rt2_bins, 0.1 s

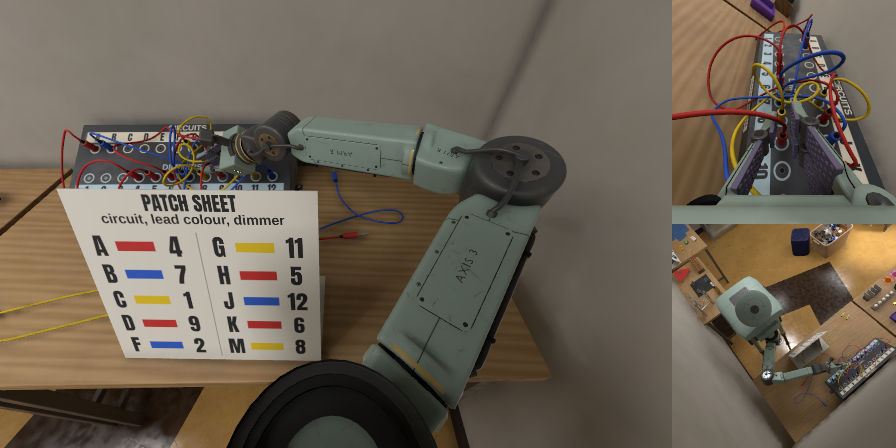R 764 279 964, 37 80 -47, 83 -6 56, 16. Base. Head -2 47. Camera 236 -3 1311, 68 -2 -73, -3 -100 0

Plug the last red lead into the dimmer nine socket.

0 128 128 128 128 128 128 234 128 128 128 128 128
